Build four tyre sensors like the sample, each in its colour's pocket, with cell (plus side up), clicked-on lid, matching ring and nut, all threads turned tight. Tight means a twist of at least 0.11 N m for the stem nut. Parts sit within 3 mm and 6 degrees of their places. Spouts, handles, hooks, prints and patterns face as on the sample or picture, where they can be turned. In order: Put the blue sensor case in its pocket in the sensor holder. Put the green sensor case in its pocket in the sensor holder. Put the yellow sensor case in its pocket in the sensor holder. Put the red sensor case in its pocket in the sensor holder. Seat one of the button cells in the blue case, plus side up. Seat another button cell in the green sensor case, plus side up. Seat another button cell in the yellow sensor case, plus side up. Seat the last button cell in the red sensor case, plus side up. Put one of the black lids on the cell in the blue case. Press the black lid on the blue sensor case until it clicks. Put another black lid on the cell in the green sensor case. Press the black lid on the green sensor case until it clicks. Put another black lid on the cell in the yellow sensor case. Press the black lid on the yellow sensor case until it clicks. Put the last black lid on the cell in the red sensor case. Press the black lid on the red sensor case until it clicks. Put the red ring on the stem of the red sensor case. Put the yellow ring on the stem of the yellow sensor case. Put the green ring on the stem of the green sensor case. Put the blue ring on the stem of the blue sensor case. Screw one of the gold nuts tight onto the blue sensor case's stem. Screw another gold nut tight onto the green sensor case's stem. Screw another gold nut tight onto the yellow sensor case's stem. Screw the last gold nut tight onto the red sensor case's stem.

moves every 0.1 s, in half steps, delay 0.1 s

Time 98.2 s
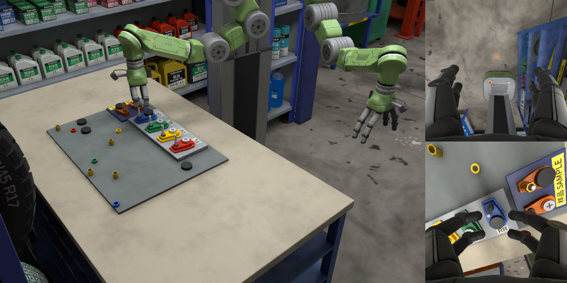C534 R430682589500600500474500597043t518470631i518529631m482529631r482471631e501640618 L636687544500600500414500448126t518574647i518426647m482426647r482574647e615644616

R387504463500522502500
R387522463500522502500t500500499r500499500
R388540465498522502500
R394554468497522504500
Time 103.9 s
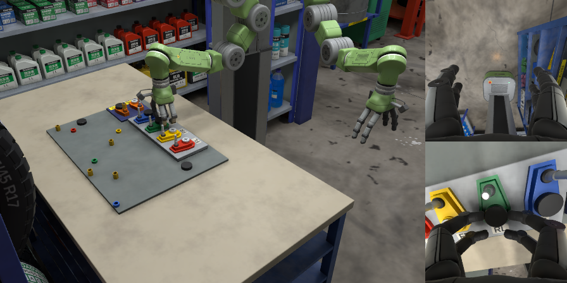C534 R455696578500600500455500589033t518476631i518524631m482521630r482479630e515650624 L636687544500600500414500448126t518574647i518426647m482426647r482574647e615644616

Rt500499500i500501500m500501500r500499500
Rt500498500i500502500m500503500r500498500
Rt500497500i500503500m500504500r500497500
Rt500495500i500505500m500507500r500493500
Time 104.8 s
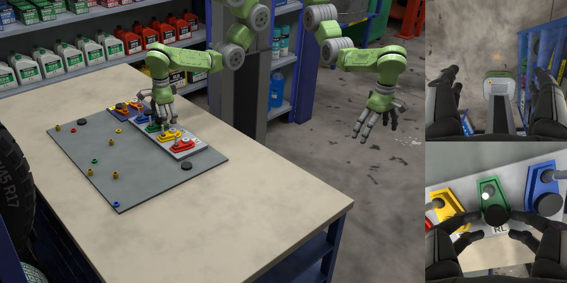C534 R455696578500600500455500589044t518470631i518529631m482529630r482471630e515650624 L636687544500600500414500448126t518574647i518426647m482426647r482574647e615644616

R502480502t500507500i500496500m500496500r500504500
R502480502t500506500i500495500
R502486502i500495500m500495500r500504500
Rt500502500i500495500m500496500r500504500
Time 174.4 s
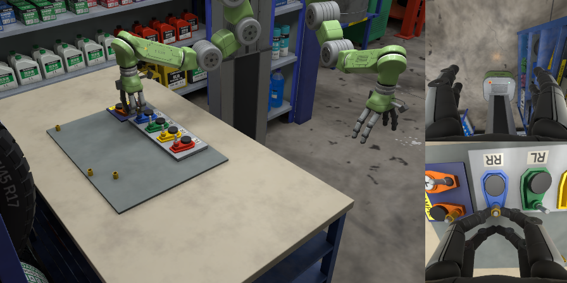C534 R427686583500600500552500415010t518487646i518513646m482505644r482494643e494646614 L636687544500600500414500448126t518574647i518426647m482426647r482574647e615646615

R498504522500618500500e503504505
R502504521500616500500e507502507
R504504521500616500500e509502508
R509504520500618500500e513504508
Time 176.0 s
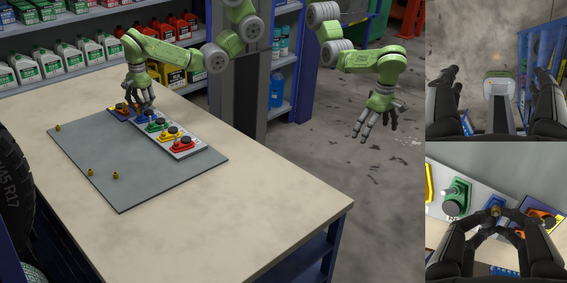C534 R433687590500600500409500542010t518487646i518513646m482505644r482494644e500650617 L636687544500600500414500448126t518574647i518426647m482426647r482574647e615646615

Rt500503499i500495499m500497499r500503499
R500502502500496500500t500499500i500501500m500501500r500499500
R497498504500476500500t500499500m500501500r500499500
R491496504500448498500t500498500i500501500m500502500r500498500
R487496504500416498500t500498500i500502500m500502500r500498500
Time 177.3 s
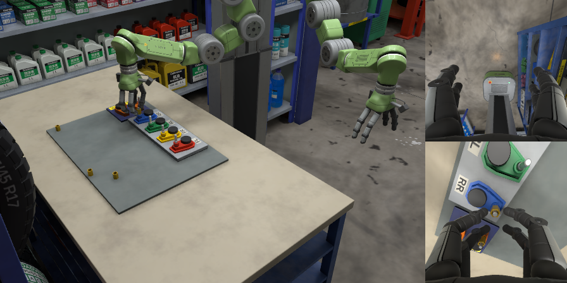C534 R427686587500600500476500403026t518479646i518521647m482520646r482480646e496640616 L636687544500600500414500448126t518574647i518426647m482426647r482574647e615645616

R505498485500376500500e497502495
R507498485500376500500e501504496
R510498488500376500500e505502497
R514498490500376500500e506504499
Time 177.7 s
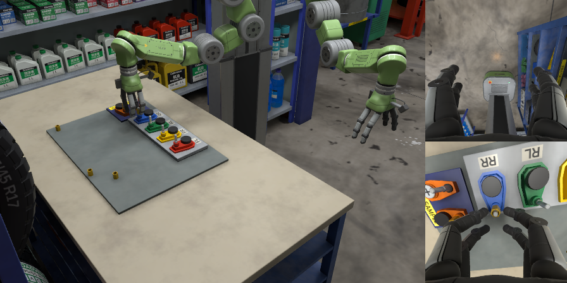C534 R428686583500600500560500420026t518479646i518521647m482520646r482480646e496640615 L636687544500600500414500448126t518574647i518426647m482426647r482574647e615646616

R518498493500376500500e510502502
R519498495500376500500e512502502
R518498501500376500500e513504505
R519500506500376500500e515506507
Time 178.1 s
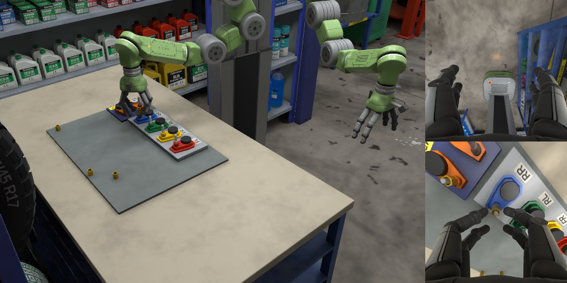C534 R431686581500600500600500496026t518479646i518521647m482521646r482480646e498640615 L636687544500600500414500448126t518574647i518426647m482426647r482574647e615646616

R519498510500376500500e515506507
R518500513500376498500e515504507
R513500517500376500500e513502508
R511500518500376500500e513502508
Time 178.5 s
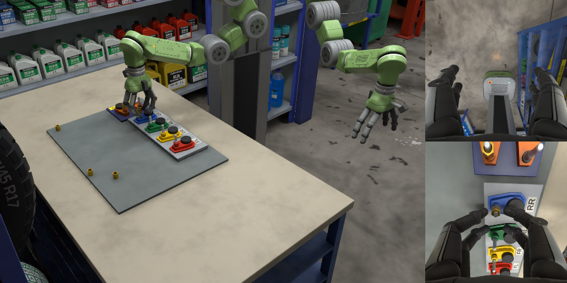C534 R435686583500600500566500575026t518479646i518521647m482521646r482480646e501641616 L636687544500600500414500448126t518574647i518426647m482426647r482574647e615646616

R507498520500380500500t500502500i500497500m500498500r500502500e509502506
R503498517500400500500t500505500i500495500m500496500r500505500e505500505
R499498514500426500500i500495500e504498503
R501500508500460500500t500505500i500495500m500496500r500505500
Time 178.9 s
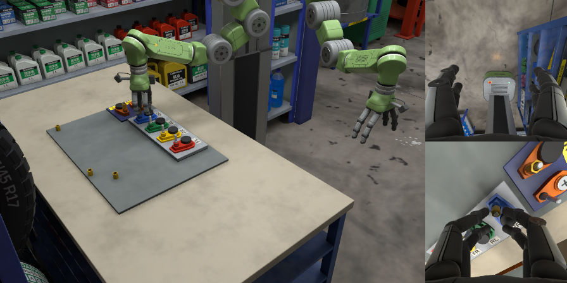C534 R436686586500600500495500600020t518482646i518518647m482518646r482482647e503642618 L636687544500600500414500448126t518574647i518426647m482426647r482574647e615646615

R501500504500490500500t500505500i500495500m500496500r500505500
R500498498500530500500m500496500
R501498492500566500500t500502499i500496498m500498499r500503499
R498500487500596500500t500506497i500489495m500491496r500509496
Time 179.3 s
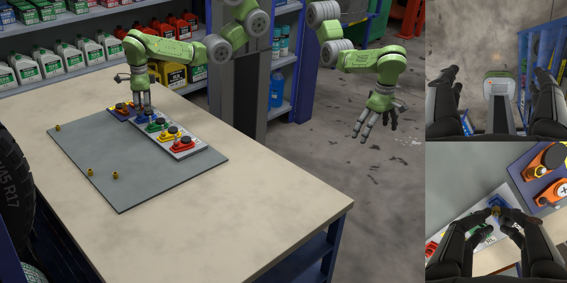C534 R436686586500600500506500600013t518486647i518515647m482514646r482488646e503643618 L636687544500600500414500448126t518574647i518426647m482426647r482574647e615646616

R495500485498612500500t500511494i500482491m500485493r500515492
R490500486498620500500t500513494i500481491m500485493r500515492e483514491
R488500490500622500500t500513495i500481492r500511495e483506491
R485500491500622500500m500490496e483500491
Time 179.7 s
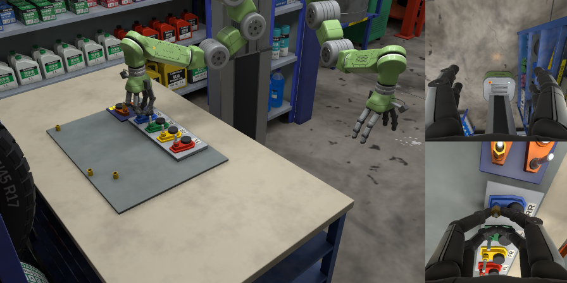C534 R434687582500600500578500563010t518487646i518513646m482506643r482495642e500646616 L636687544500600500414500448126t518574647i518426647m482426647r482574647e615646615

R485500495500622500500e483500491
R484500499498624500500e483504493 Le500494500
R483500503498624500500e485508493
R482500507500622500500e487504495
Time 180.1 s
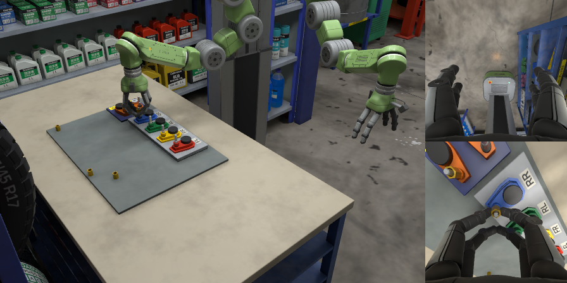C534 R431687581500600500600500491010t518487646i518513646m482506643r482495643e497646615 L636687544500600500414500448126t518574647i518426647m482426647r482574647e615646616

R484500511500622500500e488502498
R487500514500622500500e492500501
R489500516500624500500e496500501
R492500519500622500500e497500504
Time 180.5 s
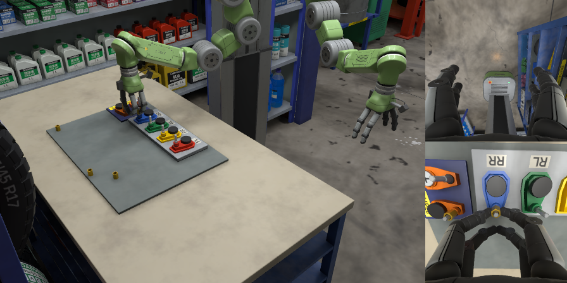C534 R427687584500600500548500412010t518487646i518513646m482506643r482495643e494646614 L636687544500600500414500448126t518574647i518426647m482426647r482574647e615646616

R496500522500624500500e503502505
R500500520500622500500e505504507
R504500521500622500500e509504508
R509500520500622500500e513502508
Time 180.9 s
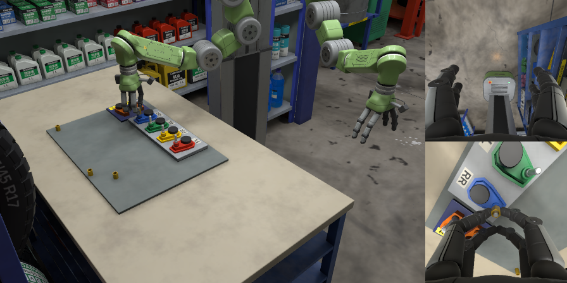C534 R427687587500600500474500403010t518487646i518513646m482506643r482495643e494646615 L636687544500600500414500448126t518574647i518426647m482426647r482574647e615646616

R513500517500624500500e517502509
R516500513500624502500e519502508
R516500511500624500500e519502508
R519500508500622500500e517506505
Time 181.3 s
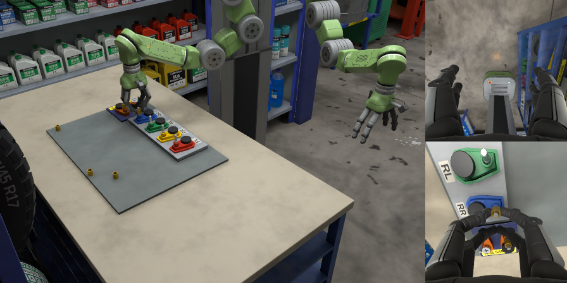C534 R429687590500600500409500459010t518487646i518513646m482506643r482495643e497647617 L636687544500600500414500448126t518574647i518426647m482426647r482574647e615645616

R518500503500620500500e513512505
R516500499500606500500
R513500498500586500500
R508500499500550500500
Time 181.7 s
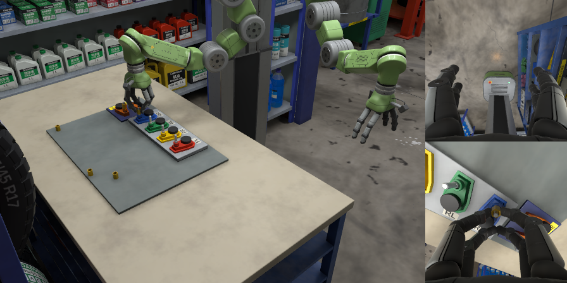C534 R433687590500600500407500537010t518487646i518513646m482506643r482495643e500649617 L636687544500600500414500448126t518574647i518426647m482426647r482574647e615646615

hold
hold
R500500502500500500500
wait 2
Rt501510496i500485495m500492497r500508497
R500498502500496500500t500503499i500495499m500497499r500503499
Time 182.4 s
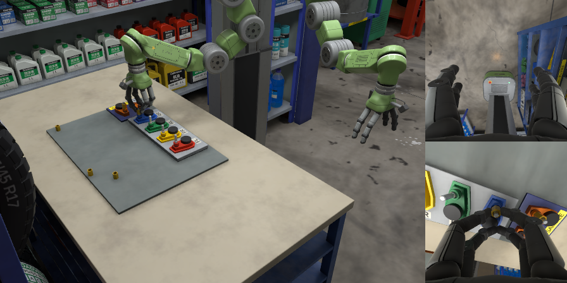C534 R433687590500600500413500550010t518487646i518513646m482506643r482495643e500650617 L636687544500600500414500448126t518574647i518426647m482426647r482574647e615646615

R497496504500476500500t500499500i500501500m500501500r500499500
R493498507500448500500t500499500m500501500
R487498506500414500500t500498500i500501500m500502500r500498500
R483498505500390500500t500498500i500502500m500502500r500498500
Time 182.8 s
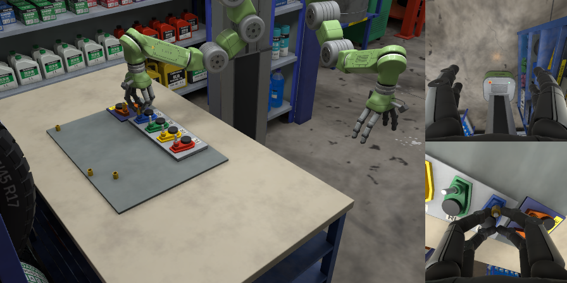C534 R433687590500600500406500534013t518486646i518515647m482508644r482493644e500649617 L636687544500600500414500448126t518574647i518426647m482426647r482574647e615646615

R482498501500378500500t500495500i500505500m500506501r500492501
R484498497500376500500t500494500i500506500m500508502r500490502e492470497 Le500498500
R485498493498376500500t500496500i500504500m500509502r500490502
R486498489498374500500t500499500m500507502r500493502
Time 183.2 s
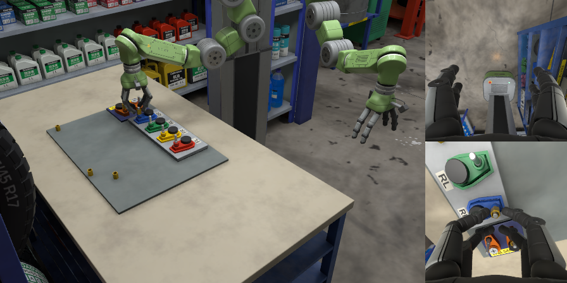C534 R429687590500600500411500454022t518481647i518519647m482513645r482487644e498644617 L636687544500600500414500448126t518574647i518426647m482426647r482574647e615646616

R488498486500374502500
R495498485500374502500
R499498486500376500500r500499500e495494495
R503498484500374500500m500501500r500499500e495502493 Le500496498
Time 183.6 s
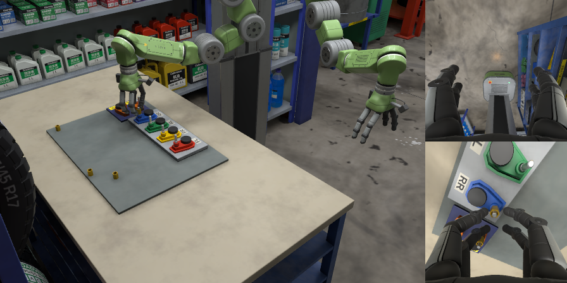C534 R427687586500600500492500400025t518479647i518521647m482519646r482481646e496639615 L636687544500600500414500448126t518574647i518426647m482426647r482574647e615646615

R507498485500374500500e499504496
R511498486500376500500e505504497
R514498488498376500500e506504499
R518498491498374500500e510504502
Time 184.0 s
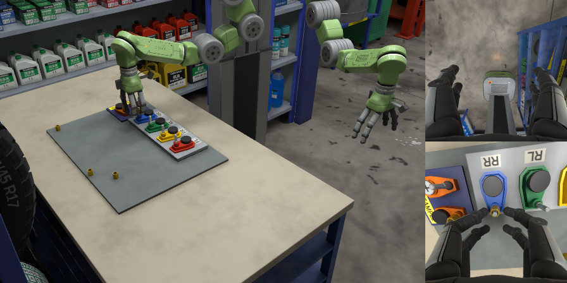C534 R428686583500600500565500424025t518479647i518521647m482520646r482480646e496640615 L636687544500600500414500448126t518574647i518426647m482426647r482574647e615645616

R519500495500374500500e514502503
R518498499500374502500e513502505
R517498505500376500500e515504507
R519498510500374500500e515504507
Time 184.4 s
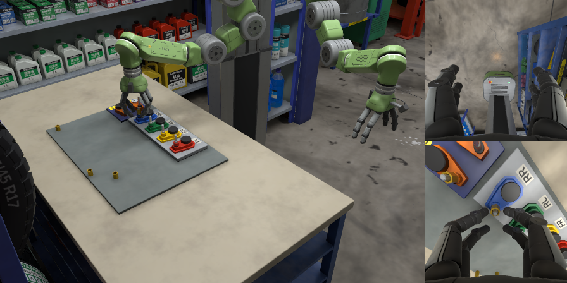C534 R431686581500600500600500503025t518479647i518521647m482520646r482480646e498640615 L636687544500600500414500448126t518574647i518426647m482426647r482574647e615645616

R518500513500374500500e517504507
R516500515500374500500e515504509
R511500518500376500500e513502508
R507498520500380500500t500503500i500497500m500498500r500502500e509502506
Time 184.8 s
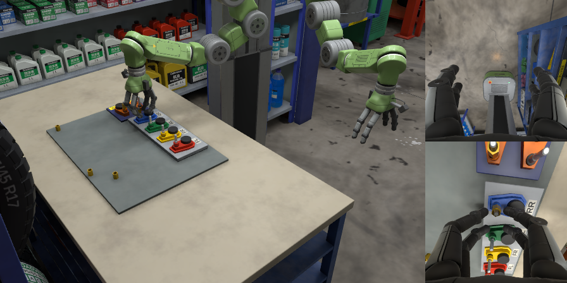C534 R435687583500600500560500580025t518479647i518521647m482520646r482480646e502641617 L636687544500600500414500448126t518574647i518426647m482426647r482574647e615646616

R503498519500400500500t500505500i500494500m500495500r500504500e505504505
R501498514500426500500t500505500r500504500e504504503
R501498508500458500500t500505500i500494500m500495500r500504500
R501500504500490500500t500504500m500495500r500504500
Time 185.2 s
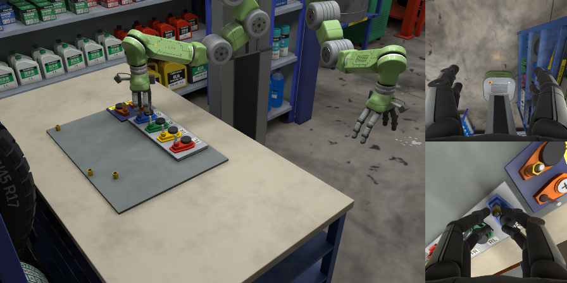C534 R436686586500600500493500600017t518484647i518516647m482517646r482483646e503642618 L636687544500600500414500448126t518574647i518426647m482426647r482574647e615646615

R500500498500530500500t500501500i500498499m500499500r500501500
R499500492500564500500t500505497i500491496m500493497r500507497
R498500487500594500500t500510495i500484493m500487494r500513494
R495500485500612500500t500513494i500480491m500483492r500517492
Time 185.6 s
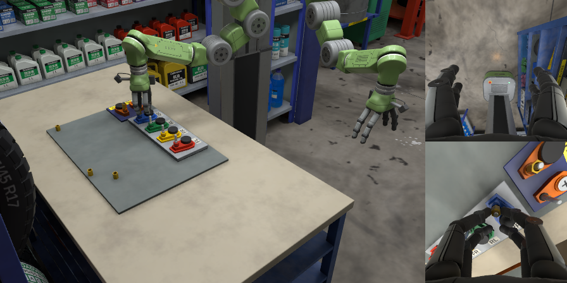C534 R436687585500600500508500600012t518486647i518514647m482513646r482486646e503643618 L636687544500600500414500448126t518574647i518426647m482426647r482574647e615646615

R490500486500620500500e484512489
R488498490498622500500t500513495r500510496e483502491
R485500491498622500500e483500491
R485500495500622500500e483506491 Le500494500
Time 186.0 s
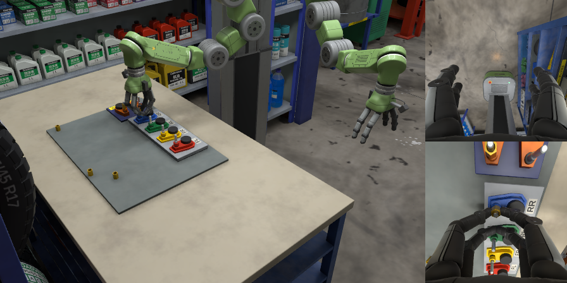C534 R434687582500600500579500562010t518487646i518513646m482505643r482494643e500646616 L636687544500600500414500448126t518574647i518426647m482426647r482574647e615646615

R484500499500622500500e483506493
R481500503500622500500e485504495
R482500507500622500500e487502495
R484500511500622500500e490502498
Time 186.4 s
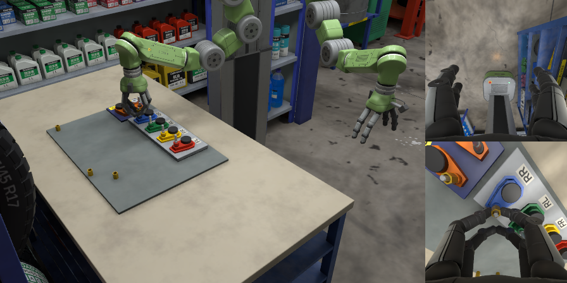C534 R430687581500600500598500480010t518487646i518513646m482505643r482494643e496646614 L636687544500600500414500448126t518574647i518426647m482426647r482574647e615645616

R487500514498622500500e494502501
R489500516500622500500e495500503
R492500519500622500500e499502504
R496500522500622500500e503504505
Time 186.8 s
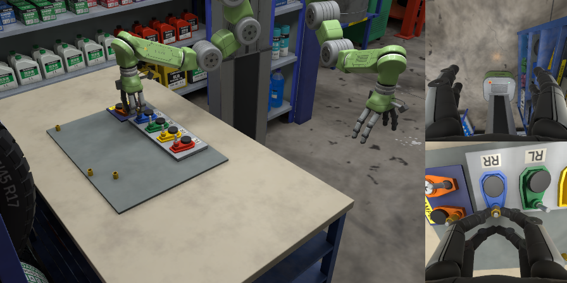C534 R427687584500600500548500412010t518487646i518513646m482505643r482494643e494646614 L636687544500600500414500448126t518574647i518426647m482426647r482574647e615646616

R500500520500622500500e507502507
R504500521500622500500e511500508
R509500520500622500500e513502508
R511500516500620500500e515504507
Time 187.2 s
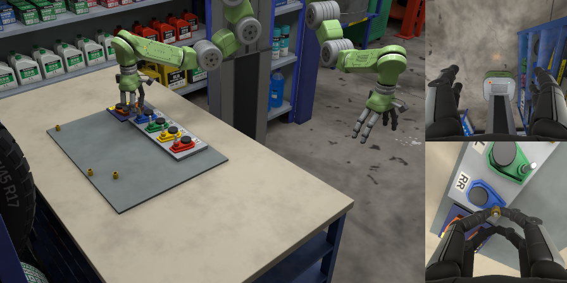C534 R427687587500600500463500407010t518487646i518513646m482505643r482494643e495646615 L636687544500600500414500448126t518574647i518426647m482426647r482574647e615645616

R514500515500620500500e517504507
R518500511500622500500e519504508
R519500508500622500500e519504506
R518500503500618500500e515508505
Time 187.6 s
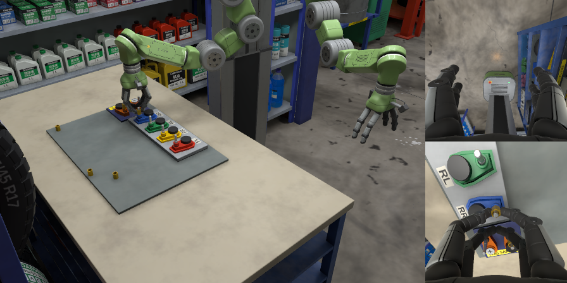C534 R430687590500600500402500478010t518487646i518513646m482505643r482494643e499647617 L636687544500600500414500448126t518574647i518426647m482426647r482574647e615645616

R516500501500606500500e510510502
R513500498500586500500
R508500499500550500500
R504500501500520500500
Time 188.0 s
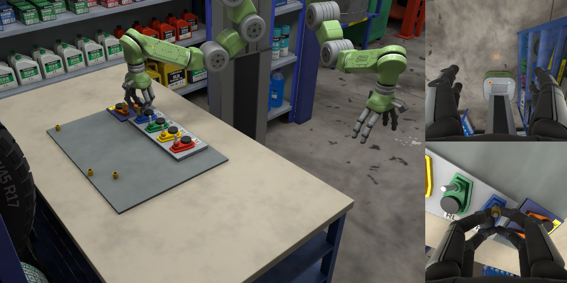C534 R433687590500600500411500545010t518487646i518513646m482505643r482494643e501649618 L636687544500600500414500448126t518574647i518426647m482426647r482574647e615646615

hold
R500500502
Rt500510496i500485494m500493497r500507497
Rt500503499i500495499m500497499r500503499
R500498502500496500500t500499500i500501500m500501500r500499500
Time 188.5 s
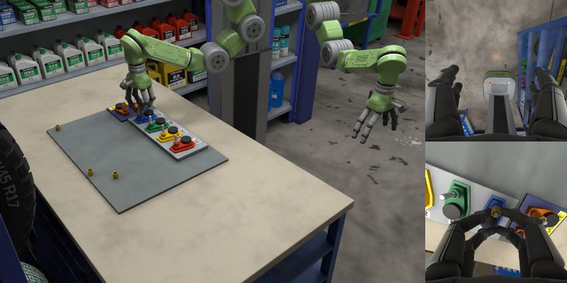C534 R433687590500600500413500548010t518487646i518513646m482506643r482494643e501650618 L636687544500600500414500448126t518574647i518426647m482426647r482574647e615646615

R497498504500474500500t500499500i500501500m500501500r500499500
R493498505500448500500t500498500i500502500m500502500r500498500
R487498506500414500500t500498500i500502500m500502500r500498500
R483496505500390500500t500495500i500505500m500507501r500494501
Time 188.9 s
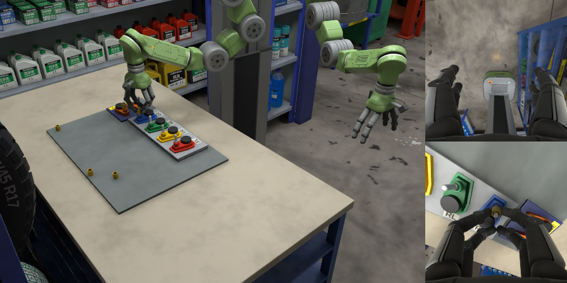C534 R432687590500600500403500525015t518485646i518516647m482508643r482492643e500649617 L636687544500600500414500448126t518574647i518426647m482426647r482574647e615646615

R482496501500378500500t500495500m500509502r500491502
R482498497500374500500m500509502r500491502
R485498493500376500500m500507502r500493502e492474497
R488498490500376502500e493470495 Le500496500
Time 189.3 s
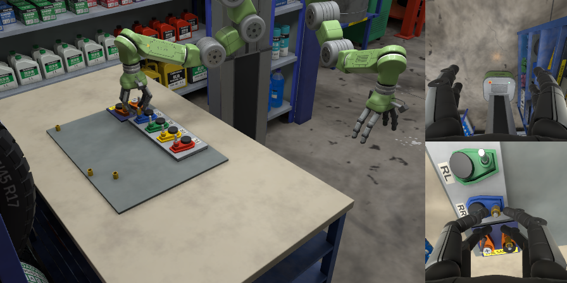C534 R428687589500600500419501442025t518480646i518520647m482516645r482483645e498644617 L636687544500600500414500448126t518574647i518426647m482426647r482574647e615646615

R490498486498376502500m500503501r500497501e493482495
R495500485498374500500e493494495
R499498482500374500500e493498493
R503498482500374500500e497500493
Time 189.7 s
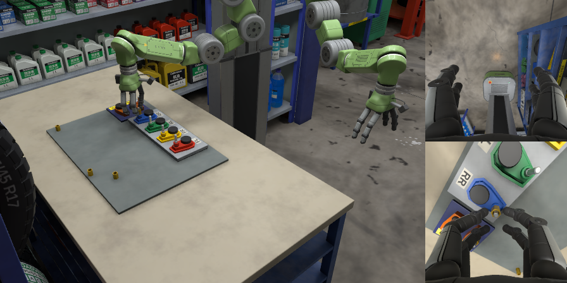C534 R427687586500600500494500400025t518480646i518520647m482520646r482480646e496640616 L636687544500600500414500448126t518574647i518426647m482426647r482574647e615645616

R507498485500376500500e501500496
R510498488500374500500e505502497
R514498488500374500500e508504499
R518500493500374500500e510506502
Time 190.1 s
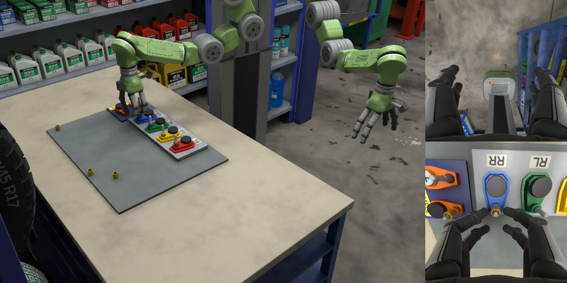C534 R428687582500600500574500433025t518480646i518520647m482520646r482480646e496640615 L636687544500600500414500448126t518574647i518426647m482426647r482574647e615645616

R519498497500376500500e513502505
R518498501498376500500e515502505
R519498506498374500500e515502507
R519500510500374500500e517504507
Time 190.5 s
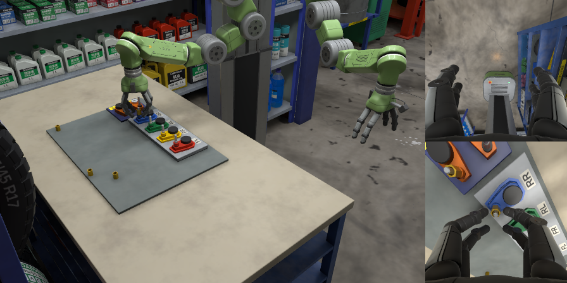C534 R432687581500600500599500516025t518480646i518520647m482520646r482480646e498641615 L636687544500600500414500448126t518574647i518426647m482426647r482574647e615645616

R516498511500374500500e515504507
R514498515500376500500e515506507
R511498518500374500500e513504508
R507500520500378500500t501502500i500497500m500498500r500502500e511502508
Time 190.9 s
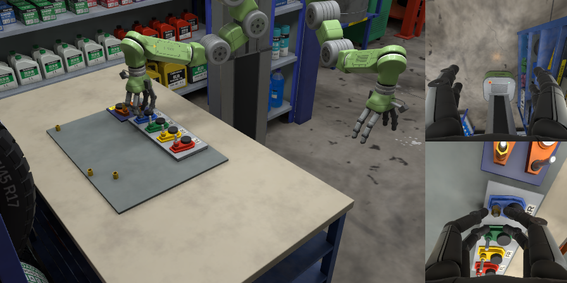C534 R435687584500600500539500592025t518480646i518520647m482520646r482480646e502642617 L636687544500600500414500448126t518574647i518426647m482426647r482574647e615646616

R503500519500400500500t501505500i500495500m500496500r500504500e507504505
R501498514500426500500i500495500m500496500r500504500e504502503
R501498508500460500500t500505500i500495500m500496500r500504500
R501500504500490500500t500504500i500495500m500496500r500504500
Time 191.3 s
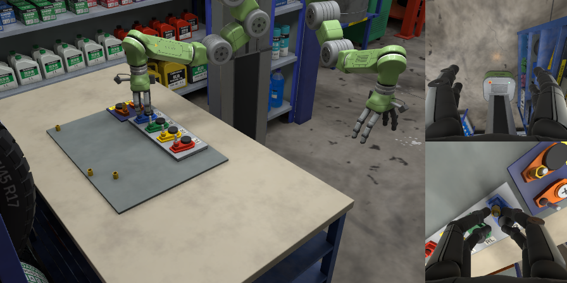C534 R436687586500600500487500599016t519484646i518516647m482517646r482483646e503642618 L636687544500600500414500448126t518574647i518426647m482426647r482574647e615646615

R500500498500530500500m500496500r500504500
R501500492500564500500t500504498i500493497m500494498r500506498
R498500487500594500500t500509496i500486494m500488495r500512495
R494500487500610500500t500513494i500480490m500484492r500516492
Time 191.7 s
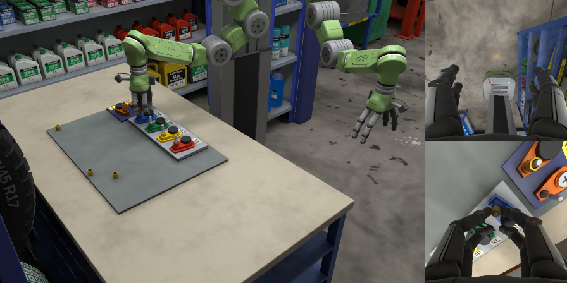C534 R436687585500600500514500599012t519486646i518514647m482511645r482489645e503643618 L636687544500600500414500448126t518574647i518426647m482426647r482574647e615646615

R490500486498620500500i500481491e483512491
R488500488498622500500t500514494i500480491m500489495r500511495e483506491
R487500492500622500500e483506491 Le500496498
R485500495500622500500e483504491
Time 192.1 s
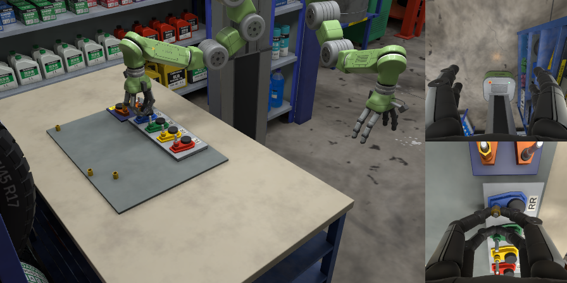C534 R433687582500600500584500554010t519487646i518513646m482506643r482494643e500646616 L636687544500600500414500448126t518574647i518426647m482426647r482574647e615646615

R482500499500620500500e483502493
R481500503500620500500e485502493
R482500507500622500500e487500495
R484500511498622500500e490500498
